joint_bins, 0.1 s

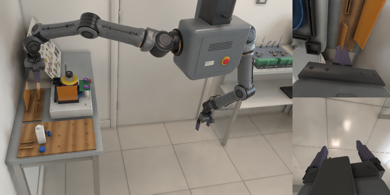R joints -22 10 -9 67 -8 -43 12, 170 -271 378, 0 0 -100, 11 -99 0, 94. L joints -49 115 -5 48 -51 48 66, 331 814 903, 0 1 -100, 18 98 1, 2. Torso joints 348. Base. Camera -1006 815 1777, 71 -35 -61, -39 -92 8

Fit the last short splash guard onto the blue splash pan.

128 128 128 128 128 128 128 255 135 130 123 127 123 130 124 0 128 128 128 128
